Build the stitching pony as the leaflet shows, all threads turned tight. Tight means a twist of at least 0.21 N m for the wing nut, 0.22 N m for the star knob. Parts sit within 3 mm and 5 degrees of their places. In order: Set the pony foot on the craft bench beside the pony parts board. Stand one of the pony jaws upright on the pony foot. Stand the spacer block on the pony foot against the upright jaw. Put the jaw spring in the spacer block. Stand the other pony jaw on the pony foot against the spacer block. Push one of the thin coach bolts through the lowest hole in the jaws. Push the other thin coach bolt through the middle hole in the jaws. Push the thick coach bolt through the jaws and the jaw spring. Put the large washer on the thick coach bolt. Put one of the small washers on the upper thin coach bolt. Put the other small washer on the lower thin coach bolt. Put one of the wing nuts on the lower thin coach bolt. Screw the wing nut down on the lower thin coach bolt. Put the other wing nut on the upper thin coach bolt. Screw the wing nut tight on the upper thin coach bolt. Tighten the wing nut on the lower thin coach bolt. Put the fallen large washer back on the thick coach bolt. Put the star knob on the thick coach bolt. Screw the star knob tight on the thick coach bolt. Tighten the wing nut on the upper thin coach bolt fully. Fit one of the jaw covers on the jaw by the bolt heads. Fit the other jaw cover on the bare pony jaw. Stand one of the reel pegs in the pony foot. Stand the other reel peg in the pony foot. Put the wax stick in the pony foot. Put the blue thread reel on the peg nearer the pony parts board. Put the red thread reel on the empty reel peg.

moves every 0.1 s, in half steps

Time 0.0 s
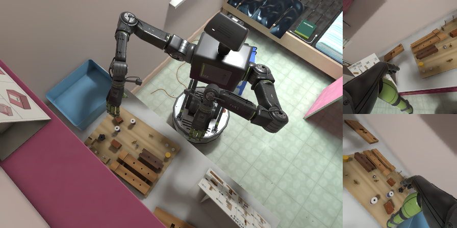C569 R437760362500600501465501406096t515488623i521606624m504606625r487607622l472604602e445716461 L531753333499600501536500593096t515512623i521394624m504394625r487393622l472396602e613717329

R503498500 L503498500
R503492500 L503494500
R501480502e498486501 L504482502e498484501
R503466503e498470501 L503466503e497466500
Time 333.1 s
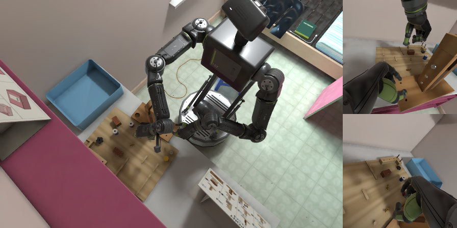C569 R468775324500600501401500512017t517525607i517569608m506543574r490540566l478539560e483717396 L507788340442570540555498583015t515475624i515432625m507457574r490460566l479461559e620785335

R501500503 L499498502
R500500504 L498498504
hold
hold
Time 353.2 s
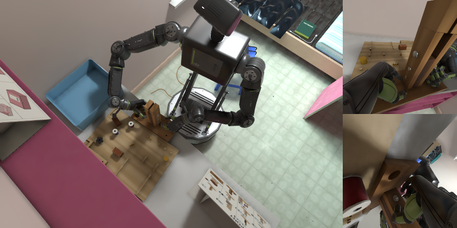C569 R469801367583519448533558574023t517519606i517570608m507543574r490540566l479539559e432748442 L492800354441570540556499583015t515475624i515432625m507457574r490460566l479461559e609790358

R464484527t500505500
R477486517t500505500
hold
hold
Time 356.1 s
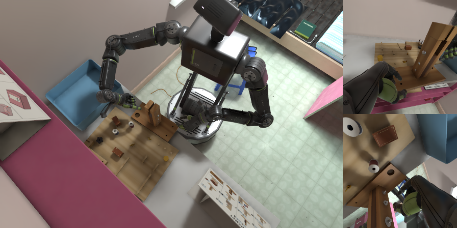C569 R456783371590540482475580554012t515527624i515566625m507543574r490540566l479539559e428736441 L515792352441570540556500583015t515475624i516432625m507457574r490460566l479461559e631781355

R496456507483474517500t500500499i500499500m499500500r500499500l500501500 L503498500
R502456510484476518500t500505499i500494499m500500499r500500499l500500499
R511452515484476518500t499502501i499500501m500500502r500500501l500500501
R517452517486476517500t500501500i500498499m500500501
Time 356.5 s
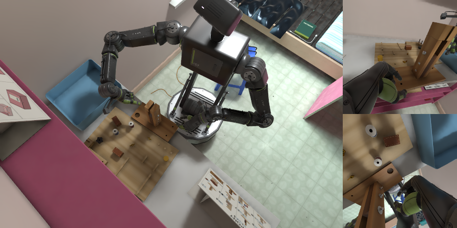C569 R456774374586550494456581538007t515531624i515562625m507543574r490540565l479539559e427731443 L515792352441570540556499583015t515475624i516432625m507457574r490460566l479461559e631781355

R520458517488480514500t500500501i500501501l500500501
R520468514491486511500
R512482508495492506500
hold
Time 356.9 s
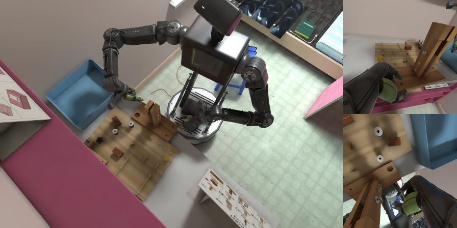C569 R459769376583556498447580529007t515531625i516562626m506543574r490540566l478539559e426728445 L515792352441570540556500583015t515475624i516432625m507457574r490460566l479461559e631781355

hold
B500501499
B496509490
B490522475
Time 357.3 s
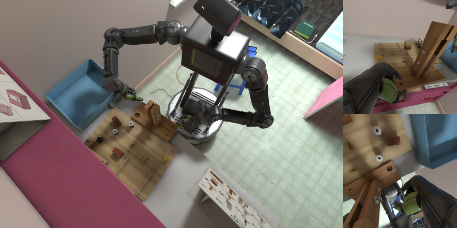C569 R459770378584555497449580530007t515531625i516562626m506543574r490540566l478539559e428728446 L515793353442570541557499582015t515475624i516432625m507457574r490460566l479461559e632781354

B484536460
B481545451
B481547449
B483542455
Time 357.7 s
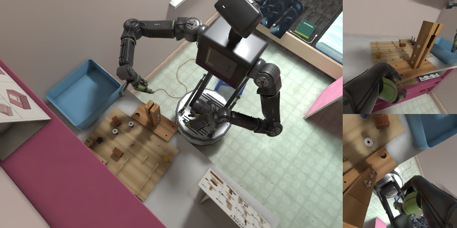C569 R476769389582556485452580537007t515531625i516562626m506543574r490540566l478539559e450728461 L527792356448570549568500573015t515475624i516432625m507457574r490460566l479461559e641781342

B488529468
B495513485
hold
hold
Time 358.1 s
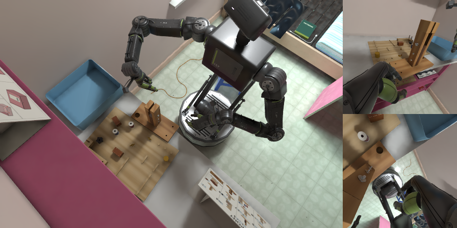C569 R478770392581555482455580539007t515531625i516562626m506543574r490540566l478539559e461728466 L528792357450570551571499570015t515475624i516432625m507457574r490460566l479461559e642781336

hold
hold
hold
hold
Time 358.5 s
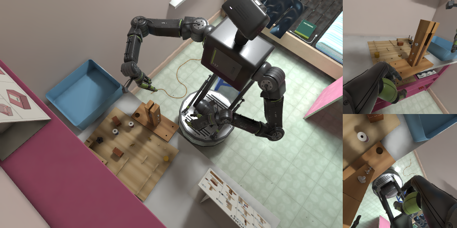C569 R478769392581555482454580539007t515531625i516562626m506543574r490540566l478539559e460728466 L528792357450570551571500570015t515475624i516432625m507457574r490460566l479461559e643781336

hold
R499498502
hold
R504496500
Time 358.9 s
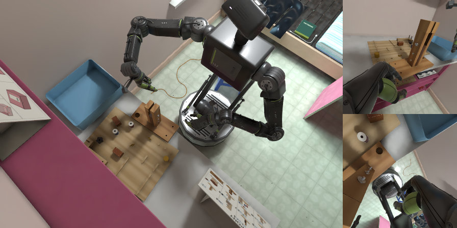C569 R478769392581555482455580539007t515531625i516562626m506543574r490540566l478539559e460728466 L528792357450570551571499570015t515475624i516432625m507457574r490460566l479461559e643781336

R522478501501494503500
R545458502504486505500
R563440498505478507500e493470467
R574430495506472510500e492448452
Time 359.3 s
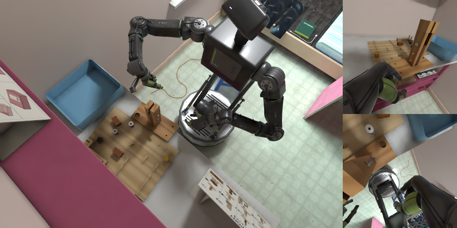C569 R488760392581559493447577535007t515531625i516562626m506543574r490540566l478539559e459725462 L528792357450570551571499570015t515475624i516432625m507457574r490460566l479461559e643781336

R573432492509470512500e495436443 Le498500499
R567442486511468513500e500430434
R555454478510468515500e505436428
R547464476510468515500e513442423
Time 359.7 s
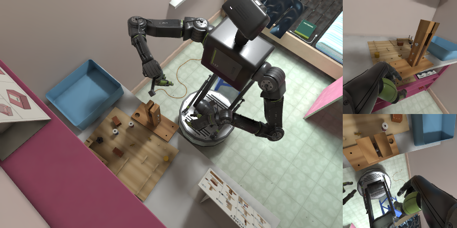C569 R501749389573567516432568526007t515531625i516562626m506543574r490540566l478539559e459711448 L528792357450570551571500570015t515475624i516432625m507457574r490460566l479461559e642781336

R539474471507468516500e519446424
R532482467507468516500e524448427
R525490466508468518500e529452427
R522496464506470517500e533454431
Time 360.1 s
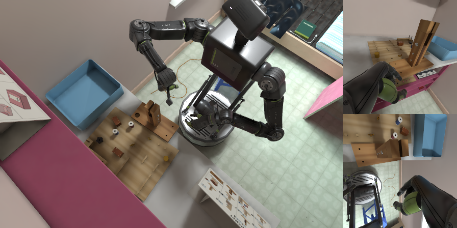C569 R506746382558573537419558512007t515531625i516562626m506543574r490540566l478539559e464699432 L528792357450570551571500570015t515475624i516432625m507457574r490460566l479461559e643781336

R518500462506470519500e537454436
R515502460505470521500e544456437
R512506461505470521500e546460441
R510510462504470518500e548464446
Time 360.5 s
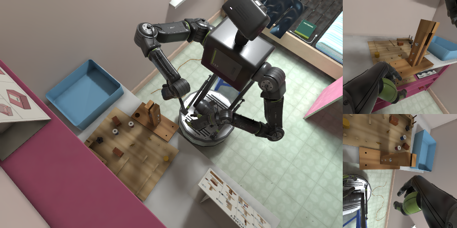C569 R508748374536578551411545494007t515531625i516562626m506543574r490540566l478539559e473690418 L528792357450570551571499570015t515475624i516432625m507457574r490460566l479461559e643781336

R508514461503470520500e549466449
R506518460503470520500e550472450
R500522459503470520500e547486453
R495528459502470522500
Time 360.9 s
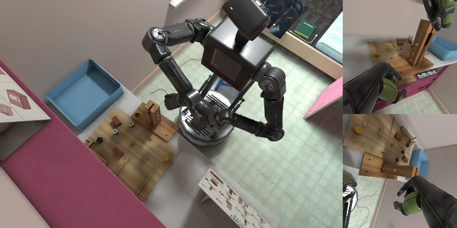C569 R507753365512580559409532475007t515531625i516562626m506543574r490540566l478539559e484684407 L528792357450570551571499570015t515475624i516432625m507457574r490460566l479461559e643781336

R491532458500470521500
R486538458501470519500
R477546458501468519500
R469554458499468518500
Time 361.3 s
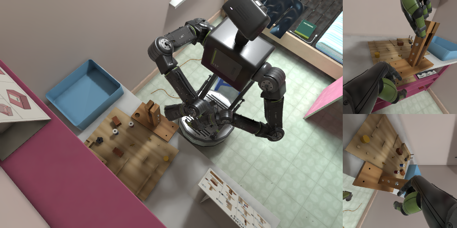C569 R502762355487579560414520454007t515531625i516562626m506543574r490540566l478539559e490688398 L528792357450570551571500570015t515475624i516432625m507457574r490460566l479461559e643781336

R460560457499470518500
R453568456499470518500
R446572457498472517500
R443574459497474514500e489562487
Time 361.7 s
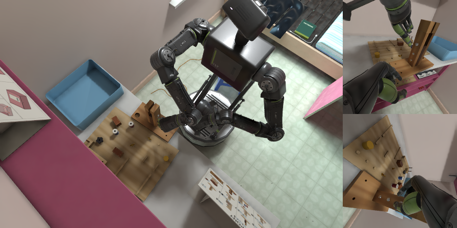C569 R491777345464575555423510436007t515531625i516562626m506543574r490540566l478539559e493697392 L528792357450570551571500570015t515475624i516432625m507457574r490460566l479461559e643781336

R440574465498476512500e474580497
R436574467497478510500e468596505
R435574469497480510500e471596511
R436572472497482510500e479596514 Le498500499
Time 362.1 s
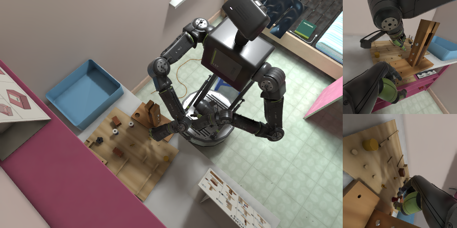C569 R477793337450572548434504425007t515531625i516562626m506543574r490540566l478539559e487716392 L528792357450570551571499570015t515475624i516432625m507457574r490460566l479461559e643781336

R445560476498486508500e484582516
R459546484499488506500e495552509
R476528494
R491508500
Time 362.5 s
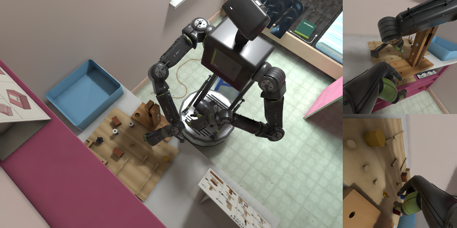C569 R469801333444570544439502420007t515531625i516562626m506543574r490540566l478539559e486728394 L528792357450570551571500570015t515475624i516432625m507457574r490460566l479461559e643781336

hold
hold
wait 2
R496498503
hold
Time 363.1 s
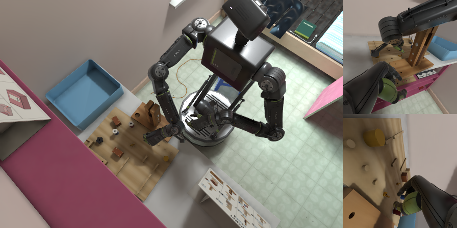C569 R469801333444570544439502420007t515531625i516562626m506543574r490540566l478539559e486728394 L528792357450570551571499570015t515475624i516432625m507457574r490460566l479461559e643781336

R498498504
hold
hold
R503512504499494502500
